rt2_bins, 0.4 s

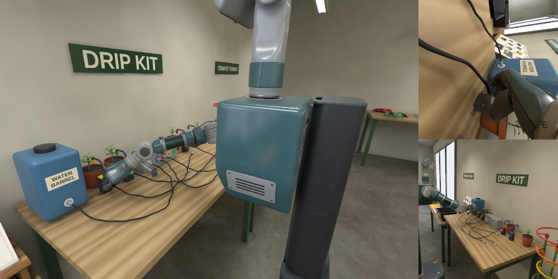R 674 22 41, 67 6 -74, -8 100 0, 0, tips 20 37 105, 19 57 107, 7 43 71, -10 41 63, -21 40 57. Base. Camera -74 457 513, 48 -82 -31, -86 -51 2

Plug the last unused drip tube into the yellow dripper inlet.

0 134 127 130 121 127 128 255 128 128 128 128 128 128 127 128 128 128 128 127 128 128 128 128 128 128
